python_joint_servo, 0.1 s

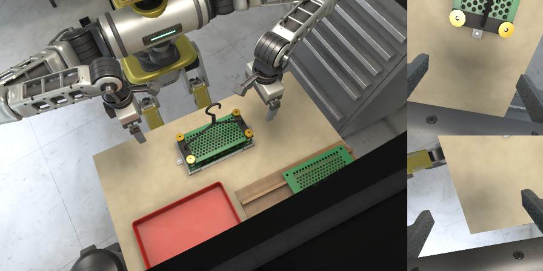R joints 118 54 -92 135 117 -93 -8, 281 -170 184, 0 0 -100, 100 -1 0, 110. L joints 116 49 -100 117 109 -91 -24, 372 175 171, 0 0 -100, -100 1 0, 110. Torso joints 349. Base. Camera 705 -120 850, -41 14 -90, 43 90 -5
right.servo_j([2.068, 0.945, -1.611, 2.348, 2.037, -1.622, -0.146])
right.gripper.move(0.110)
left.servo_j([2.022, 0.850, -1.744, 2.043, 1.908, -1.587, -0.410])
left.gripper.move(0.110)
torso.move(0.349)
base.move(0.000, 0.000, 0.000)

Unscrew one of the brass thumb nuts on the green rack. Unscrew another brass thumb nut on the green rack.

right.servo_j([1.997, 0.809, -1.639, 2.193, 1.953, -1.594, -0.179])
